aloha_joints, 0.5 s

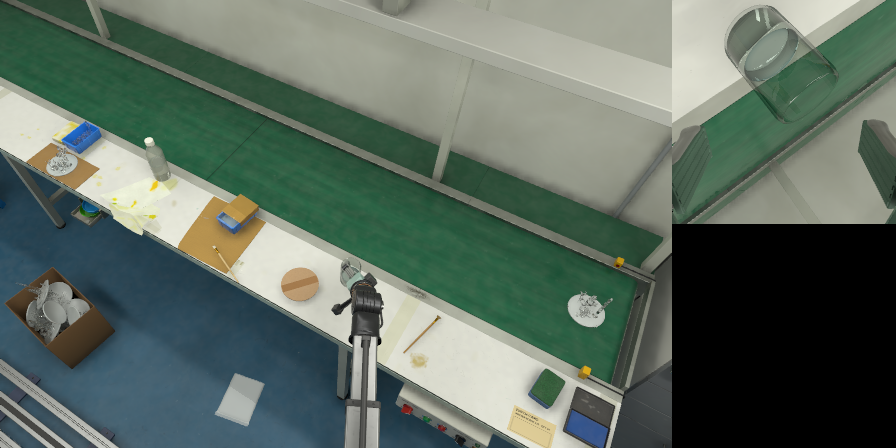R joints -28 88 160 144 9 -40 37, 863 458 111, 61 44 -65, 2 82 57, 96. Torso joints 541. Base. Camera 162 116 1454, 50 30 -81, 53 -85 1
[-0.488, 1.544, 0.160, 0.144, 0.164, -0.698, 0.645, 1.00, 0.541, 0.000, 0.000, 0.000]

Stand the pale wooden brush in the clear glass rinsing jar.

[-0.626, 1.540, 0.175, 0.160, 0.241, -0.707, 1.320, 1.00, 0.541, 0.000, 0.000, 0.000]
